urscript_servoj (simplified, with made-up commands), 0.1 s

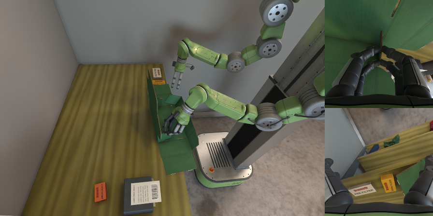R joints 22 -20 49 75 137 126 44, 426 -331 826, 6 0 -100, 33 94 2, 126, tips 18 -101 127, 18 102 129, -18 102 129, -18 -103 128. L joints -23 -11 35 79 6 -95 -19, 555 104 856, 52 21 -83, -35 94 1, 0, tips 19 12 145, 18 -2 147, -18 -1 144, -18 8 144. Torso joints 740. Base. Camera 679 528 1546, -13 -64 -76, -99 12 7
right: servoj([0.3755, -0.3481, 0.8490, 1.3124, 2.3849, 2.1970, 0.7637])
right: rq_move(0)
right: set_thumb([0.018, -0.101, 0.127])
right: set_index([0.018, 0.102, 0.129])
right: set_middle([-0.018, 0.102, 0.129])
right: set_ring([-0.018, -0.103, 0.128])
left: servoj([-0.3930, -0.1847, 0.6172, 1.3864, 0.0982, -1.6644, -0.3336])
left: rq_move(255)
left: set_thumb([0.019, 0.012, 0.145])
left: set_index([0.018, -0.002, 0.147])
left: set_middle([-0.018, -0.001, 0.144])
left: set_ring([-0.018, 0.008, 0.144])
set_torso([0.740])
set_base([0.000, 0.000, 0.0000])

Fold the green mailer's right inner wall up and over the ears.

right: servoj([0.4251, -0.2059, 0.8152, 1.1439, 2.3814, 2.1387, 0.5141])
right: set_index([0.018, 0.102, 0.128])
right: set_middle([-0.018, 0.103, 0.128])
left: servoj([-0.3733, -0.1593, 0.5996, 1.3414, 0.1306, -1.6647, -0.3496])
left: set_thumb([0.019, -0.005, 0.136])
left: set_index([0.018, 0.028, 0.126])
left: set_middle([-0.018, 0.026, 0.127])
left: set_ring([-0.018, -0.024, 0.128])
set_torso([0.739])
set_base([0.000, 0.000, -0.0002])
